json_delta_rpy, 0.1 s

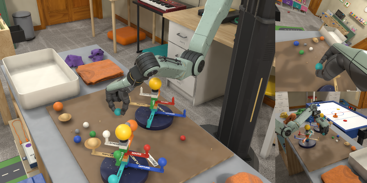R 624 324 865, 1 0 -100, 75 -67 0, 13, tips 20 34 149, 20 78 150, 8 54 76, -13 51 68. Base. Camera 691 1274 1543, -13 -84 -53, -99 16 0

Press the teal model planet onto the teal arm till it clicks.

{"arm": {"position": {"x": -19.9, "y": 12.8, "z": 6.2}, "rotation": {"roll": 0.1, "pitch": 0.1, "yaw": 6.3}, "grip": 0.00}}
